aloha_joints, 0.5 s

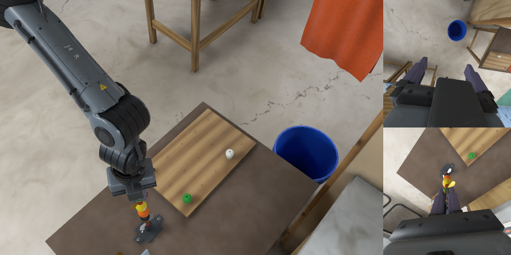R joints -52 106 25 87 -62 11 133, 403 -592 265, 1 0 -100, 54 84 0, 12. L joints 139 -9 129 78 74 52 -149, 541 374 592, 0 0 -100, 0 -100 0, 94. Torso joints 647. Base. Camera 710 -742 1040, -37 40 -84, 74 68 0
[2.420, -0.165, 2.259, 1.364, 1.296, 0.913, -2.596, 1.00, -0.909, 1.851, 0.442, 1.526, -1.087, 0.188, 2.325, 0.13, 0.647, 0.000, 0.000, 0.000]

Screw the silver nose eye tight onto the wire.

[2.420, -0.165, 2.259, 1.364, 1.296, 0.913, -2.596, 1.00, -0.948, 1.839, 0.502, 1.515, -1.117, 0.179, 2.872, 0.07, 0.647, 0.000, 0.000, 0.000]
